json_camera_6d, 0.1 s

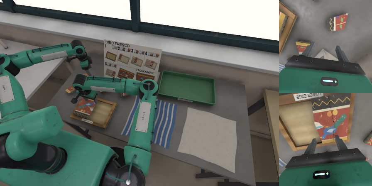R -326 51 908, -3 53 85, -96 -26 13, 64. L -368 -165 996, 5 54 84, -19 -82 54, 74. Base. Camera 838, -4 -55 -84
{"right": {"position": [-0.326, 0.051, 0.908], "rotation": [-0.290, 0.810, -0.510, -0.957, -0.261, 0.129], "gripper": 0.064}, "left": {"position": [-0.368, -0.165, 0.996], "rotation": [-0.980, 0.186, -0.066, -0.192, -0.818, 0.542], "gripper": 0.074}, "base": [0.000, 0.000, 0.000]}

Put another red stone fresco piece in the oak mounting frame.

{"right": {"position": [-0.286, 0.027, 0.901], "rotation": [-0.183, 0.832, -0.524, -0.983, -0.161, 0.087], "gripper": 0.071}, "left": {"position": [-0.368, -0.166, 0.996], "rotation": [-0.980, 0.185, -0.068, -0.192, -0.819, 0.541], "gripper": 0.074}, "base": [0.000, 0.000, 0.000]}
